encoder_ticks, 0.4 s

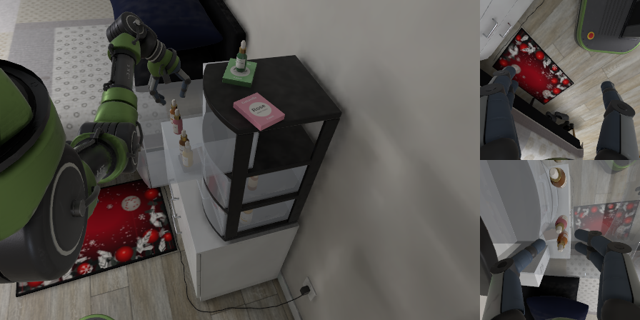R joints -32 47 61 -46 -92 -112, 695 45 1154, 10 -10 -99, -71 69 -14, 45, tips 0 -32 145, 12 30 146, -12 31 146. L joints 0 -1 76 0 -115 0, 364 222 804, 0 0 -100, -100 0 0, 126, tips 0 75 145, 12 -74 147, -12 -74 147. Torso joints 786. Camera 26 -452 1779, 63 23 -74, 44 -89 9
1686,2577,2745,1522,1002,768,45,0,-32,145,12,30,146,-12,31,146,2048,2037,2913,2048,739,2048,126,0,75,145,12,-74,147,-12,-74,147,786

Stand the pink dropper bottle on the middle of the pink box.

1697,2574,2603,1518,1107,870,45,0,-32,145,12,30,146,-12,30,146,2048,2037,2913,2048,739,2048,126,0,75,145,12,-74,147,-12,-74,147,786
